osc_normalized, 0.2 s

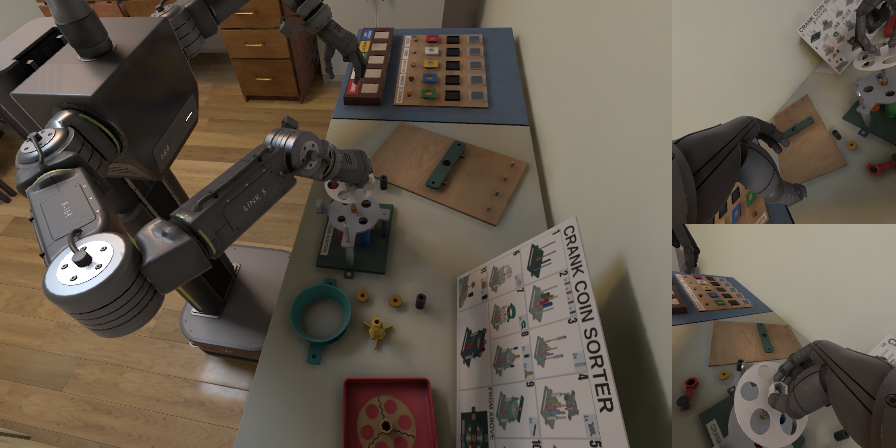R 509 -52 1029, -15 31 -94, 90 43 0, 14, tips 13 25 104, 20 50 105, 5 52 105, -8 37 47, -18 35 43. L 455 214 1079, -1 0 -100, -99 17 1, 50, tips 12 -8 105, 20 -70 105, 5 -70 105, -8 -34 55, -18 -33 50. Base. Camera 629 -543 1556, -19 57 -80, 98 19 -10

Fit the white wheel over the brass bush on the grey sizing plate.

[0.008, 0.002, -0.016, -0.051, -0.052, 0.000, 1.00, 0.000, 0.009, -0.003, 0.000, 0.000, 0.000, 0.000, 0.000, 0.000, 0.000, 0.000, 0.000, 0.000, 0.000, 0.000, 0.000, 0.000, 0.000, 0.000, 0.000, 0.000, -0.24, 0.000, 0.000, 0.000, 0.000, 0.000, 0.000, 0.000, 0.000, 0.000, 0.000, 0.000, 0.000, 0.000, 0.000, 0.000, 0.000, 0.000, 0.000]
